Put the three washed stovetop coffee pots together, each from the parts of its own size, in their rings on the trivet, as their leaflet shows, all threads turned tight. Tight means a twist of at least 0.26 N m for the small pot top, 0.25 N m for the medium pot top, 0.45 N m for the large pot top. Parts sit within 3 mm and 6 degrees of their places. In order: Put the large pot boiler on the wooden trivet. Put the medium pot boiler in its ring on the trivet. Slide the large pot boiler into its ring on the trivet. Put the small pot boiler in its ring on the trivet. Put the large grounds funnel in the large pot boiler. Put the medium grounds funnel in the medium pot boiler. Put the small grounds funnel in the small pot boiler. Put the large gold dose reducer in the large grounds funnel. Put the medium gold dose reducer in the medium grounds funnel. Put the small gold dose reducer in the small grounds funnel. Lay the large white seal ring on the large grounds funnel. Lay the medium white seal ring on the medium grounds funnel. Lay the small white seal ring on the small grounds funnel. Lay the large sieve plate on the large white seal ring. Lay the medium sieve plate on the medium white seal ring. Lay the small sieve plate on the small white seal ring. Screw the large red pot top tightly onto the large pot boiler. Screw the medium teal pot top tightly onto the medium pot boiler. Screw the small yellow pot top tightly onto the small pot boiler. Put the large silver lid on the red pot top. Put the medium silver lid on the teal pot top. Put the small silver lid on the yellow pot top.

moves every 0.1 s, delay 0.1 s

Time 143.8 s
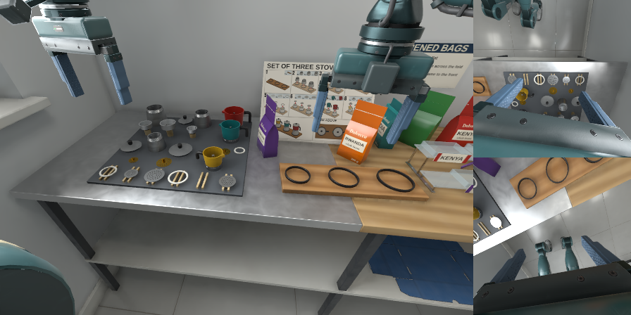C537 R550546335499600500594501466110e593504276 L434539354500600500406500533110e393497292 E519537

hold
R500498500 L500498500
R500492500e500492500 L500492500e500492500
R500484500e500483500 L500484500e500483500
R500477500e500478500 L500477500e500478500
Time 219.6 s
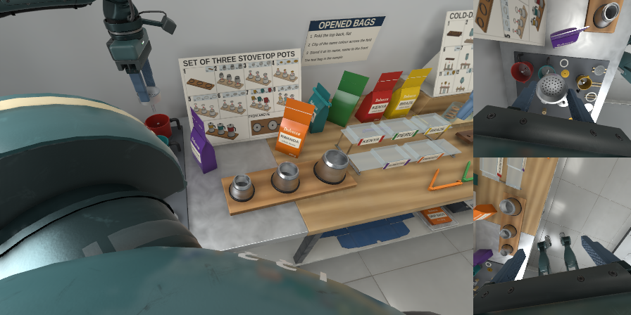C547 R589544305500600501570501429110e602501233 L449569375499600500508500400059e400514318 E545547

L549494501
L546495500e519537538
L537496500499501499500e519551536
L523498500e518553527
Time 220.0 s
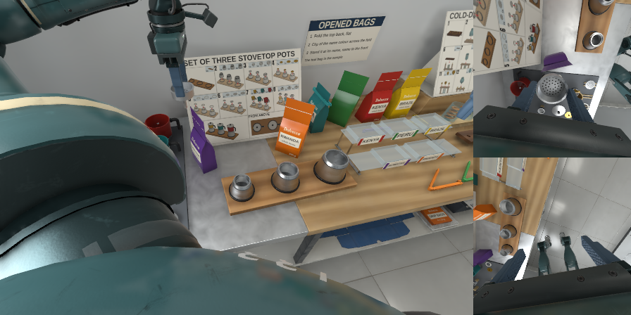C547 R589544305500600501570501429110e602501233 L466567375499600500507501400059e405523330 E545547

L513499500500499499500e517544519
L510500499e513527513
Re500498500 L511499499e511510509
L512499500e510504508
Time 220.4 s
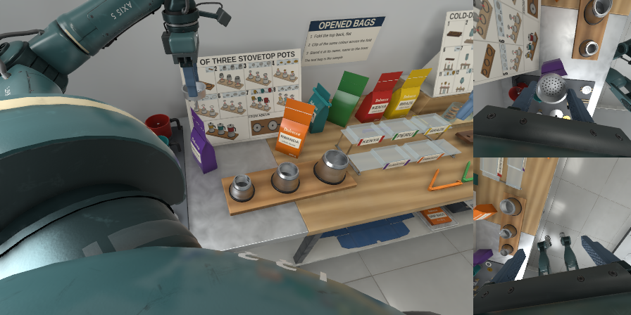C547 R589544305500600501570501429110e602502233 L473568375500600500508500400059e412542339 E545547

L511499500e510506508
L511500499e510505508
L511499500e509502507
L514499500e509500507
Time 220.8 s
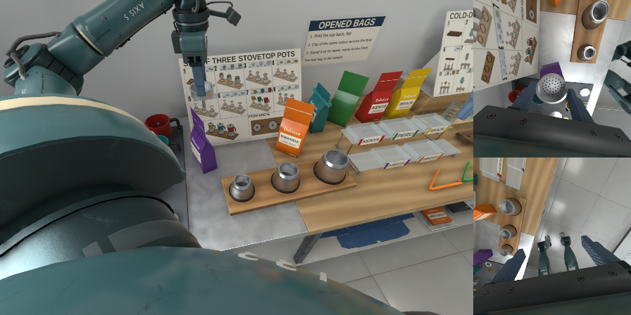C547 R589544305500600501570501429110e602501233 L478566375500600500508500400059e418543343 E545547

L527499498e521498514
L544499497e533497520
L553499496e543497522
L555500495e544493520
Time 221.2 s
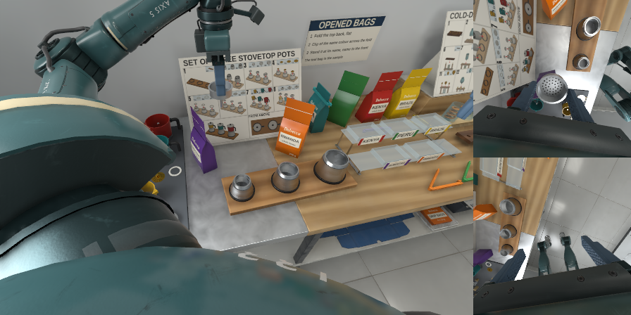C547 R589544305500600501570501429110e602501233 L491566374499600500508500400059e426543348 E545547

L554501494e541488516
Re500499500 L554502494e540485512
Re500499501 L554504493e540483509
L553506492e540484506
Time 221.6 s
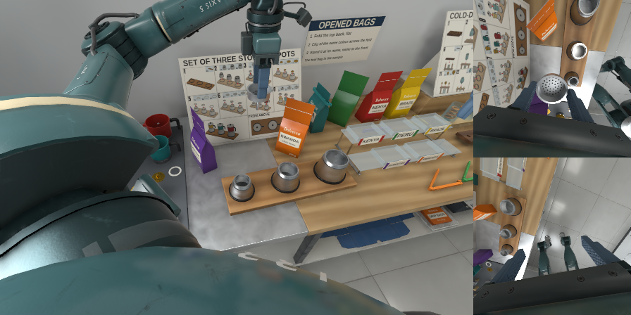C547 R589544305500600501570501429110e602501233 L515567371499600500508500400059e444538355 E545547

L552507491e544486504
L553509491
L552511490
L551514490
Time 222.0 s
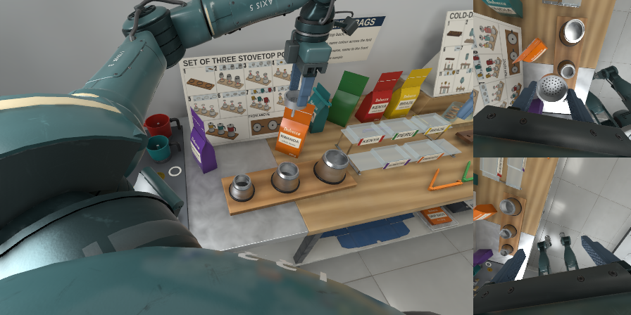C547 R589544305500600501570501429110e602501233 L537570368499600500508501400059e463533357 E545547

L550517489
L549521489
L545527489
L541532490
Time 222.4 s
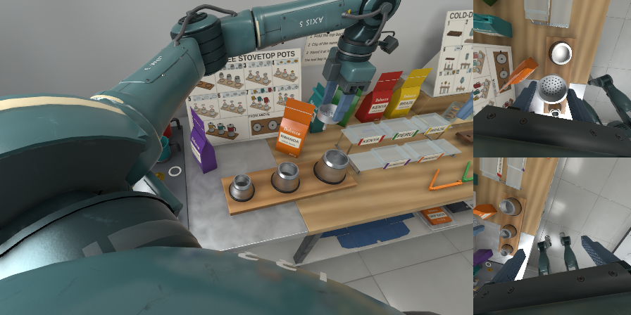C547 R589544305500600501570501429110e602501233 L561580363499600500508501400059e487536353 E545547

L533539491
L524545494
L513546497
L504542499
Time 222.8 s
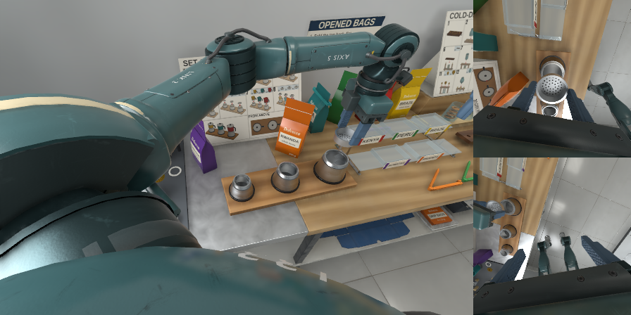C547 R589544305500600501570501429110e602501233 L571595360499600501508501400059e497541349 E545547

L500532500
L499522500
L500511500
hold
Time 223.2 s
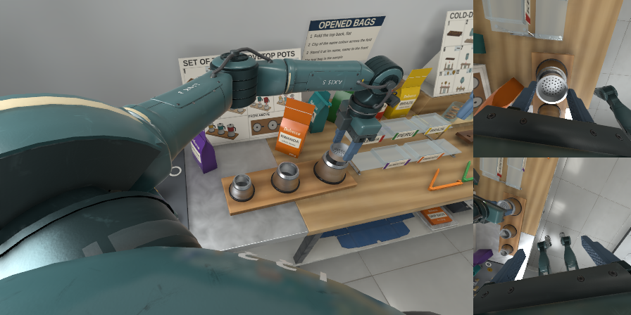C547 R589544305500600501570501429110e602501233 L572608360500600500508500400059e498548348 E545547

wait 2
L500500501
L499502501
L499504501
L499505501
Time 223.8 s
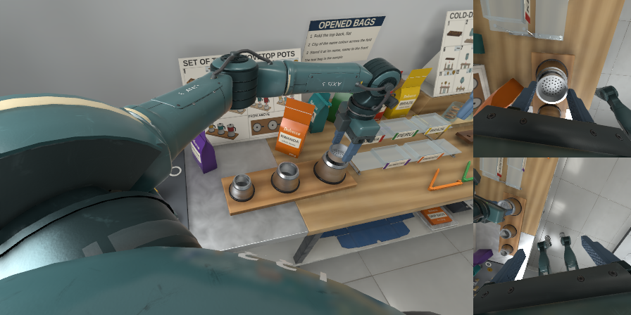C547 R589544305500600501570501429110e602501233 L572608360500600500508500400059e498549348 E545547

L500505501
L500505500
L500505500
L500505500
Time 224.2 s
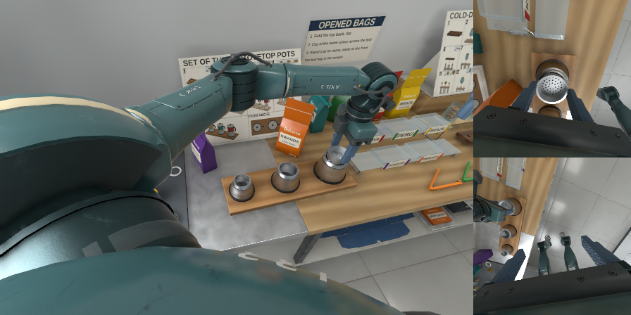C547 R589544305500600501570501429110e602501233 L571610360500600500508500400059e497550348 E545547

L500506500
L500505500
L500505500
L500504500
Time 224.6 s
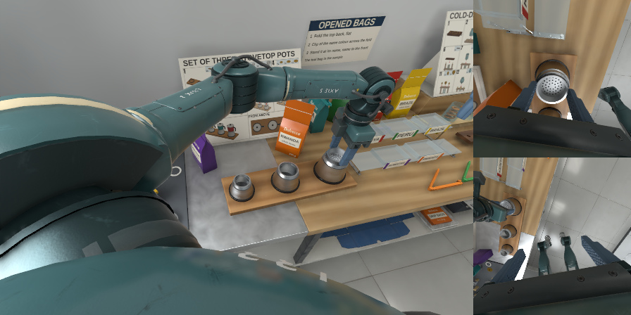C547 R589544305500600501570501429110e602501233 L571613360500600500508500400059e498551348 E545547

L500503500499501500510
L500502500499501500508
L500501500500500500500
hold
